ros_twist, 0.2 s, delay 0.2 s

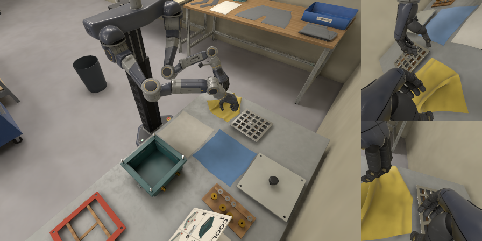R 612 96 99, 0 0 -100, 53 85 0, 39, tips 15 20 124, 21 74 125, 4 74 125, -13 75 122, -28 77 109. L 477 195 100, 0 0 -100, -95 31 0, 40, tips 15 -19 125, 21 -74 125, 4 -74 125, -13 -75 122, -28 -77 109. Base. Camera 976 -631 916, -47 44 -76, 73 68 -5

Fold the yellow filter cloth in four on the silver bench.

right_twist: {linear: {x: 0.010, y: 0.035, z: -0.142}, angular: {x: 0.03, y: 0.01, z: 0.42}}
right_gripper: {position: 0.039}
right_thumb: {thumb_x: 0.000, thumb_y: 0.000, thumb_z: 0.000}
right_index: {index_x: 0.000, index_y: 0.000, index_z: 0.000}
right_middle: {middle_x: 0.000, middle_y: 0.000, middle_z: 0.000}
right_ring: {ring_x: 0.000, ring_y: 0.000, ring_z: 0.000}
right_little: {little_x: 0.000, little_y: 0.000, little_z: 0.000}
left_twist: {linear: {x: -0.013, y: -0.056, z: -0.144}, angular: {x: 0.00, y: 0.00, z: 0.00}}
left_gripper: {position: 0.040}
left_thumb: {thumb_x: 0.000, thumb_y: 0.000, thumb_z: 0.000}
left_index: {index_x: 0.000, index_y: 0.000, index_z: 0.000}
left_middle: {middle_x: 0.000, middle_y: 0.000, middle_z: 0.000}
left_ring: {ring_x: 0.000, ring_y: 0.000, ring_z: 0.000}
left_little: {little_x: 0.000, little_y: 0.000, little_z: 0.000}
cmd_vel: {linear: {x: 0.000, y: 0.000}, angular: {z: 0.00}}
